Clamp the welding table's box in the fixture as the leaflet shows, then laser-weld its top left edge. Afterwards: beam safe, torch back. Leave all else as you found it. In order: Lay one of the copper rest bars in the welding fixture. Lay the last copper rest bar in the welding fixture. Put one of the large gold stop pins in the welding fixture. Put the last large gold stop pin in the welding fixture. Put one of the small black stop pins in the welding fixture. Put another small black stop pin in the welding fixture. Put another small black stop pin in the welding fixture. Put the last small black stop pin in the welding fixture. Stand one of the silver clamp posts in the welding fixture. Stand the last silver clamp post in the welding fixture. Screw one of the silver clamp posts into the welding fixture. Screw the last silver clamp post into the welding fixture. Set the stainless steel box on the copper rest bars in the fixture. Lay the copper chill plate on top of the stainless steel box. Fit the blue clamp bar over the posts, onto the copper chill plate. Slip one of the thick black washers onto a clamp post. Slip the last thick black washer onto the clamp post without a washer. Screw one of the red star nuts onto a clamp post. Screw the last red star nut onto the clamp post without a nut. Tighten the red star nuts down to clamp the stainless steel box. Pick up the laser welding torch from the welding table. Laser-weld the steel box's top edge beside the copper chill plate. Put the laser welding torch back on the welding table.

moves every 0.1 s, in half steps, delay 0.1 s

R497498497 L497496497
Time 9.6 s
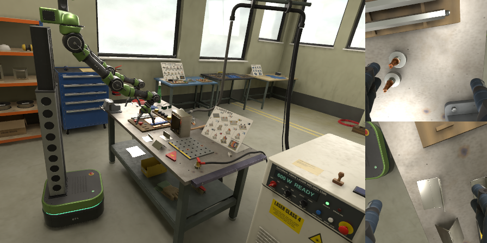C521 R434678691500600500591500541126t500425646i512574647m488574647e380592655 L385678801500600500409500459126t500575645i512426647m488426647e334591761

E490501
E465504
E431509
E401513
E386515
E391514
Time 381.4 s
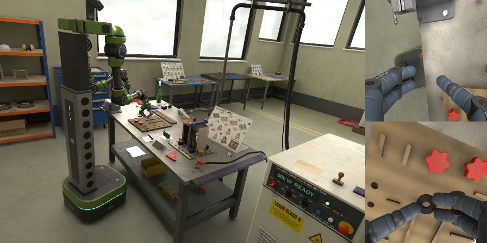C521 R432688747498600500411498546015t500484629i512516631m488517630e382628676 L359657799474596488587529541030t500524646i512477647m488477647e299628743

R608440391498520503500t500508496i500493497m500494498
R607438393497520501500
R607438393496518502500t500509495i500492496m500493497
R607438393496518502500t500510494
R609436394496516502500
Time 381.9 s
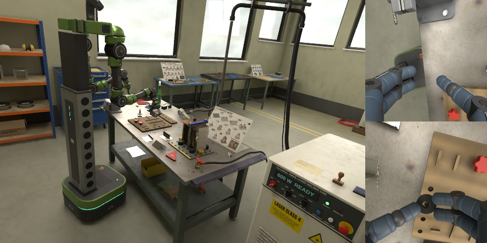C521 R454675725495600500419496558015t500484629i512516631m488517631e383629673 L359657799474596488587529541030t500524646i512477647m488477647e299628743

R609436394497516501500
R609434394496514500500
R611436395496514500500
R612436396496512500500
R612440396497510501500
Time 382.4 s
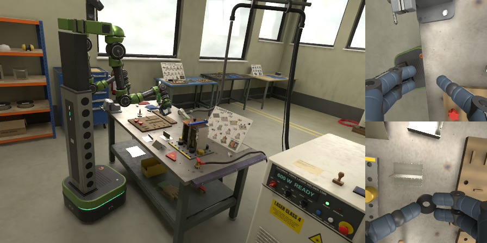C521 R477662703494600499426496567015t500484629i512516631m488517631e394627676 L359657799474596488587529541030t500524646i512477647m488477647e299628743

R612442396498510499500
R613446394497510498500
R615448395497510498500
R615452392498508496500
R613458391499508494500
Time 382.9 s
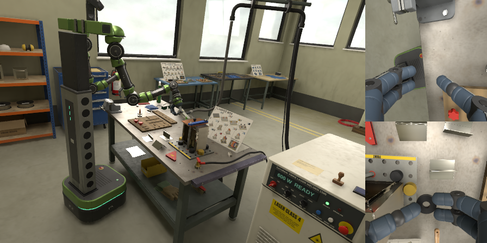C521 R502651682494600498430497572015t500484629i512516631m488517631e413622676 L359657799474596488587529541030t500524646i512477647m488477647e299628743

R612464389499508494500
R610470385500510493500
R606476383501510494500
R595482385503510492500
R582486396503510492500
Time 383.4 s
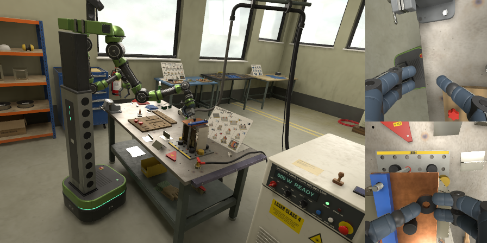C521 R525646658497600499435498576015t500484629i512516631m488517631e432612669 L359657798474596488587529541030t500524646i512477647m488477647e299628743

R553490427
hold
hold
hold
hold
